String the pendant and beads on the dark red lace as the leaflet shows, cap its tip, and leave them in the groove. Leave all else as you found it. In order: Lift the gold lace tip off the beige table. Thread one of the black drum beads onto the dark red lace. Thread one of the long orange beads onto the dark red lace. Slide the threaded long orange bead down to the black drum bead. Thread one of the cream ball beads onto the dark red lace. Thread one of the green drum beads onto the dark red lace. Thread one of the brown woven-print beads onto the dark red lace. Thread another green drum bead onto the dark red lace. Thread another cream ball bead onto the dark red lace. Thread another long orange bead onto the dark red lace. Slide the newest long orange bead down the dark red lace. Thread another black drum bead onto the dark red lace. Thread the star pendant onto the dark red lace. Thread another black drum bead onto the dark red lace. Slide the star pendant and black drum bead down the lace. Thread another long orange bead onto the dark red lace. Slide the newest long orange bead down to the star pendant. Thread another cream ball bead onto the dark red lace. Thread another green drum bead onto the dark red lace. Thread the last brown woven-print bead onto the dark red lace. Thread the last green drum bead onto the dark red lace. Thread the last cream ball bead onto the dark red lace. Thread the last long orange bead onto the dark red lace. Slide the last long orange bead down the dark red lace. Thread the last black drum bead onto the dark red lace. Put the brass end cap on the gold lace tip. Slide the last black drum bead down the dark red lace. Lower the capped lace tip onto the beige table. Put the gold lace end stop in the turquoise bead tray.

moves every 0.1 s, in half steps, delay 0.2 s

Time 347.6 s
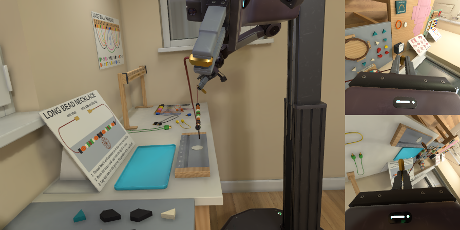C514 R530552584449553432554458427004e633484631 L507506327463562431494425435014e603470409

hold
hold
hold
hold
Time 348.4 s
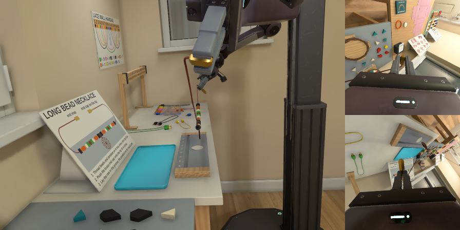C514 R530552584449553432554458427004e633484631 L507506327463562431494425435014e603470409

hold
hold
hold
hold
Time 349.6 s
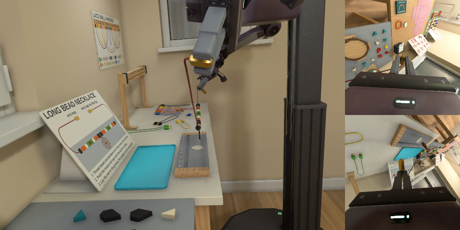C514 R530553584449553432554458427004e633484631 L507506327463562431494425435014e603470409

R508526501 L508522501
R508532501 L508526501
R502532502 L502528502
R494530503 L494528503
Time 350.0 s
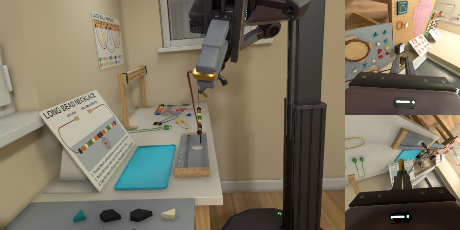C514 R531558583449553432554458427004e633485630 L508510327463563431494425435014e604471410

R482524504 L480520504
R472518505 L470516505
R468518505 L468516505
R468518505 L468516505
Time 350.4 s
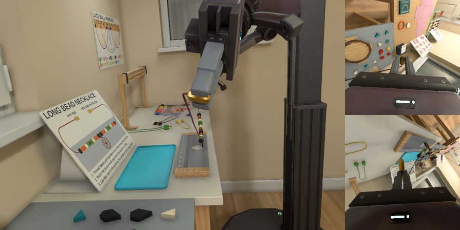C514 R528564584448553432554458427004e629489629 L505516327463562431494424435014e602471409

R472520505 L472518505
R476522506 L478520504
R482520504 L482518506
R488516503 L488514505
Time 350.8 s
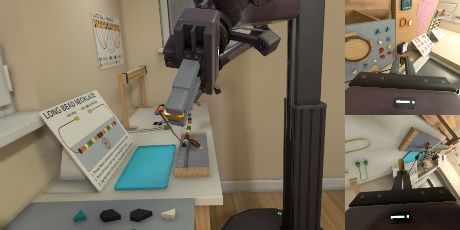C514 R521569584449553432554458427004e622493629 L498521328463563431494425435014e596470407

R492510503 L492508503
R496506502 L496504502
R498502502
hold
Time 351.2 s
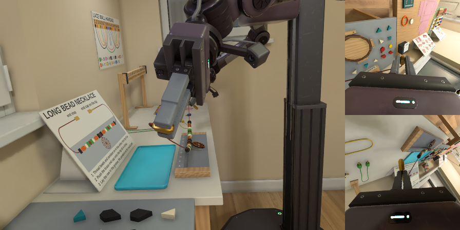C514 R518572585449553432554458427004e618496629 L495524328463562431494424435014e593470407

hold
hold
hold
hold
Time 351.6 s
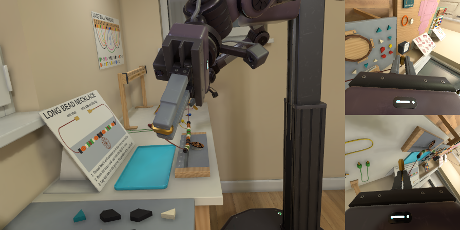C514 R518572585449553432554458427004e617496629 L495525328463562431494425435014e592470406

hold
hold
hold
hold
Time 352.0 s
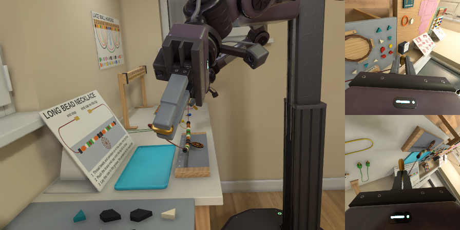C514 R518572585449553432554458427004e617496629 L495525328463563431494425435014e592470406

hold
hold
hold
hold
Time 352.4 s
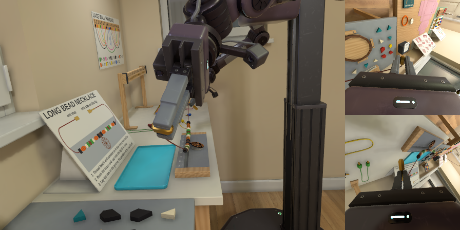C514 R518572585449553433554458427004e617496629 L495525328463562431494425435014e592470406

hold
hold
hold
hold
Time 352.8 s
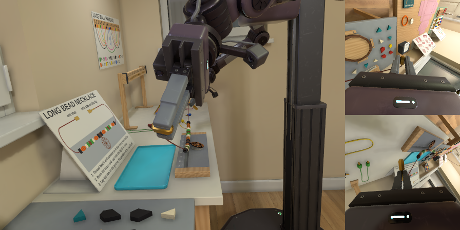C514 R518572585449553433554458427004e617496629 L495525328463562431494425435014e592470406

hold
hold
hold
hold
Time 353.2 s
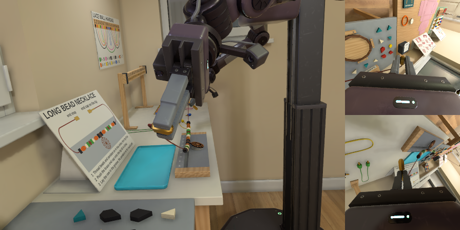C514 R518572585449553433554458427004e617496629 L495525328463562431494425435014e592470406

hold
hold
hold
hold
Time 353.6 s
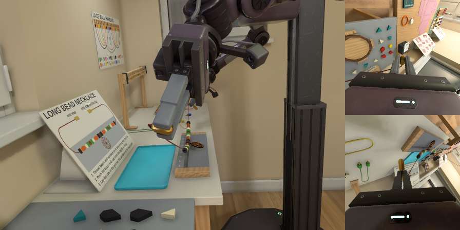C514 R518572585449553433554458427004e617496629 L495525328463562431494425435014e592470406

R502502502 L502498502
R504506502 L502502500e498492496
R504510500 L504506498
R502514498 L504508498
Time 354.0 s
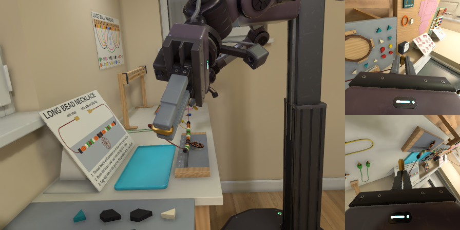C514 R518573585449553432554458427004e617496629 L495525328463562431494425435014e592470406

R502520496 L504510498
R504524498 L504510500
R504526502 L502506504
R505528506 L503500510
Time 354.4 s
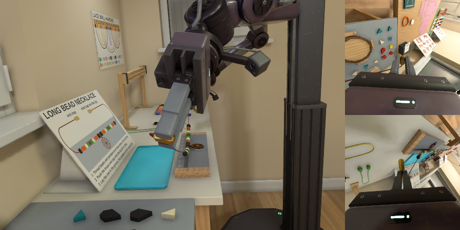C514 R518577584449553432554458427004e616498628 L495528327463563431494425435014e592470406

R505530506 L506498516
R503528508 L506494518
R503528508 L506490520
R503528508 L506486522
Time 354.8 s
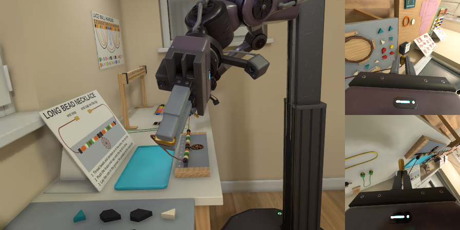C514 R518583584448553432554458427004e614500627 L495528329463562431494424435014e592470406

R503526508 L504482524
R503526508 L505480526
R501524508 L505482526
R503524508 L504482524
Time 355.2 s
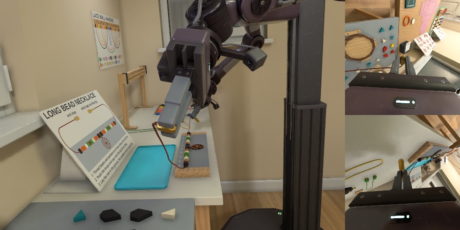C514 R519590586449553432554458427004e610501626 L496525334463562431494424435014e595471407

R503520508 L504484522
R503516508 L504488518
R502512504 L503490512
R502506502 L503494506
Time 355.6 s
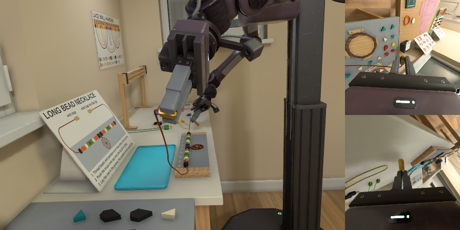C514 R519595587448553432554458427004e606503625 L496522339463562431494424435014e598472409

L502496504
hold
hold
hold
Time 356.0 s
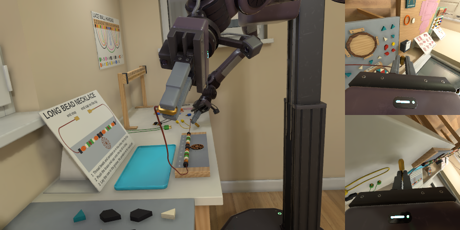C514 R519596587449553433554458427004e605503625 L496522340463562431494425435014e599472409

R502500502 L499500514500502502500
L497504528502502502500
L491512551506504503500e509506505
L483518576509508507500e513508509
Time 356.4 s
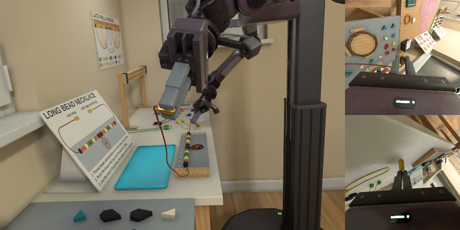C514 R519596588449553433554459426004e605503625 L496522342462563432494425434014e599472409

R502500502504500498500 L479524598511510509500
R502500500508500495500 L475528613513510511500
R502502500513500491500 L473530619513510511500
R504504498519498486500 L472532623513512511500e507514511
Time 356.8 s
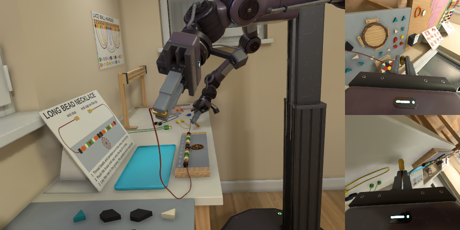C514 R519596587449555434553459426004e605503625 L492527360455565439494429429014e602475411

R504506496525496484500 L472532623515512513500e503508506
R502506496528496481500 L474532621515510513500
R504504496530498479500 L476534621515510509500
R504504496530498479500 L476534621515510507500
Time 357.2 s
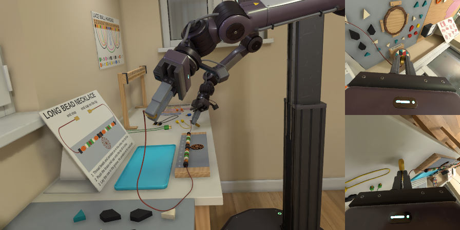C514 R519597587457570443550466421004e607502625 L485534387445567450494437423014e604478414

R504504496530496479500 L478538621517506504500
R504504498530496481500 L480542621520504500500e465532513
R504504498530496481500 L482544620522504496500e462542524
R504502498530496479500 L485548618521502492500
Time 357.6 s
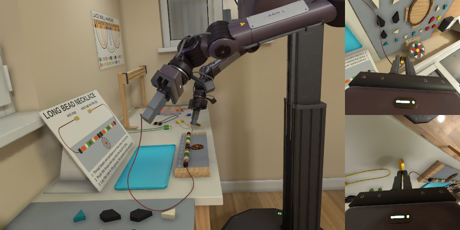C514 R519598586471587461548477415004e606502626 L480543414440570462492447416014e600483416

R504502498530498479500 L487552618523500488500
R504504498530498479500 L489552618525498486500
R506506497528496479500 L491554617525496484500
R504506498524496482500 L491556617524496482500
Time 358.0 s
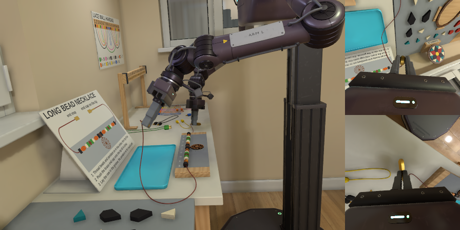C514 R520599585486597482547490412004e599505624 L476555440445580475488463408014e591494424

R504510498519498486500 L491556617526496481500
R504514500513500493500 L491556617526496479500
R504516500506500497500 L495556617524496480500
R502514502 L499554615520496480500
